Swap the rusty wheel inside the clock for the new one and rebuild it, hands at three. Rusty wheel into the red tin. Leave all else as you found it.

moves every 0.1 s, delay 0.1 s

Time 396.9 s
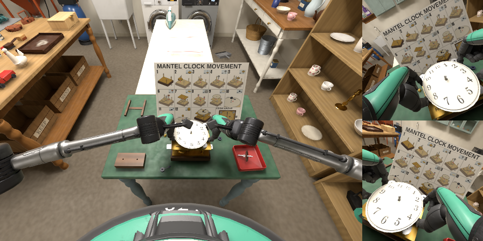C551 R527628331467595502499498600022t514520625i515570625m506543574r490540566l479539560e611567257 L492625331523597502501502400017t514476624i515430625m506457574r490459566l478461559e402572273 E500552

Rt501501500i500499500 Lt502500500
Rt501502500
Rt501504500 Li501501500
Rt501504500 Lt503499501
Rt501504500i500498500
Rt501504499
Rt502503499
R499499500t502503499
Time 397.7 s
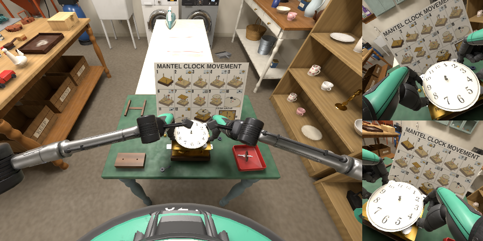C551 R527628331467595502499497600018t514524624i515571626m506543574r490540566l479539560e611567257 L492625331523597502501502400017t515476625i515431625m506457574r490459566l478461559e402572273 E500552

R499499500501500499500i501497499 L500502501501500498500t503499499
R500499501503501497500i501496499 L498504502503501496500
R500499501503501497500t502502500 L497504502503501497500
R501500500502501498500 L498502501i500501501
Li499500500
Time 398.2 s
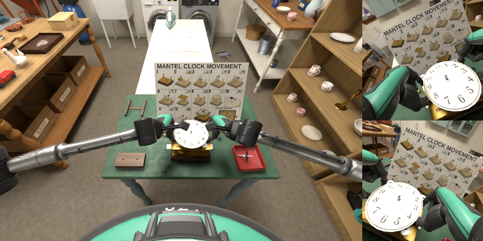C551 R527628332470595505500494600015t515526624i515568625m506543574r490540566l479539560e611568256 L492626332526596505500505400017t516475624i516431625m506457574r490459566l478461559e400572272 E500552

Rt501500500 L499500500
Ri500499500 Lt501500500
R500499500t500499500 Lt500499500
Rt499498500i499500500
Lt499500500
